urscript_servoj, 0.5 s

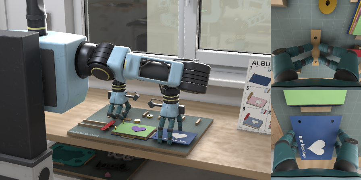R joints 37 84 -59 122 -106 74 -142, 362 -349 833, 0 0 -100, 100 0 0, 107, tips 19 -62 131, 19 62 132, -19 62 132, -19 -61 132. L joints 70 -5 -90 59 -108 82 -114, 477 -77 809, 0 0 -100, -100 -2 0, 10, tips 19 13 108, 19 -13 108, -19 -13 109, -19 13 109. Torso joints 686. Base. Camera -1130 -885 1513, 87 40 -30, 41 -91 -1
servoj([0.6534, 1.4682, -1.0258, 2.1219, -1.8451, 1.2991, -2.4756]) # right
rq_move(10) # right
set_thumb([0.019, -0.062, 0.131]) # right
set_index([0.019, 0.062, 0.132]) # right
set_middle([-0.019, 0.062, 0.132]) # right
set_ring([-0.019, -0.061, 0.132]) # right
servoj([1.2276, -0.0869, -1.5665, 1.0241, -1.8833, 1.4254, -1.9873]) # left
rq_move(232) # left
set_thumb([0.019, 0.013, 0.108]) # left
set_index([0.019, -0.013, 0.108]) # left
set_middle([-0.019, -0.013, 0.109]) # left
set_ring([-0.019, 0.013, 0.109]) # left
set_torso([0.686])
set_base([0.000, 0.000, 0.0000])

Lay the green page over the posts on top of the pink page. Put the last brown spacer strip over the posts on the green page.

servoj([0.6535, 1.4693, -1.0256, 2.1231, -1.8446, 1.2987, -2.4753]) # right
rq_move(43) # right
set_thumb([0.019, -0.057, 0.133]) # right
set_index([0.019, 0.054, 0.134]) # right
set_middle([-0.019, 0.054, 0.134]) # right
set_ring([-0.019, -0.053, 0.134]) # right
servoj([1.2516, -0.0739, -1.5356, 1.0639, -1.8783, 1.4711, -1.9022]) # left
rq_move(255) # left
set_thumb([0.019, 0.010, 0.108]) # left
set_index([0.019, -0.010, 0.107]) # left
set_middle([-0.019, -0.009, 0.107]) # left
set_ring([-0.019, 0.009, 0.107]) # left
set_base([0.000, 0.000, 0.0001])
